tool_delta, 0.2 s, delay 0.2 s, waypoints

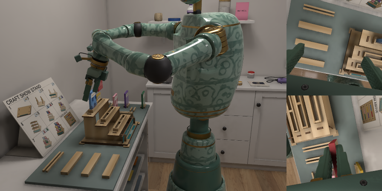R -261 353 1470, -5 95 -30, -98 0 18, 10. L -225 338 1069, -33 94 5, 16 0 99, 108. Base. Camera 636, -1 31 95, 100 2 0

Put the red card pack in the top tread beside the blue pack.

R552487508500500501490 L500500500
